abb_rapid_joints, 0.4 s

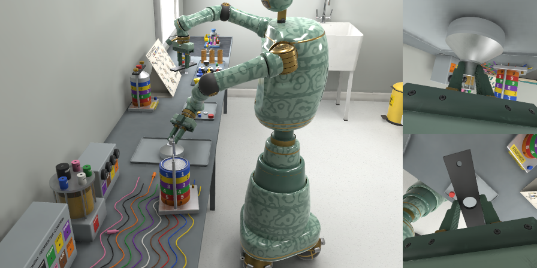R joints 113 32 -107 87 136 -99 29, 523 -169 292, 0 1 -100, 81 -59 -1, 39. L joints 83 21 -122 88 82 -121 6, 518 261 76, 42 71 -56, -86 51 0, 23. Torso joints 370. Base. Camera 217 1857 920, 10 -89 -45, -99 -10 -1
T_ROB_R: MoveAbsJ [112.9,31.7,-106.9,87.1,136.1,-99.4,28.9], vmax, fine, tool0;
T_ROB_R: g_MoveTo 39.0;
T_ROB_L: MoveAbsJ [82.8,20.6,-122.0,88.3,81.7,-121.1,5.9], vmax, fine, tool0;
T_ROB_L: g_MoveTo 22.7;
Set_torso [370.5];
Set_base [0.0,0.0,0.0];

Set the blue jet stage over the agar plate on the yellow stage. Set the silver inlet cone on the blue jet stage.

T_ROB_R: g_MoveTo 1.4;
T_ROB_L: MoveAbsJ [82.7,20.7,-122.0,88.3,81.6,-121.0,5.8], vmax, fine, tool0;
T_ROB_L: g_MoveTo 49.7;
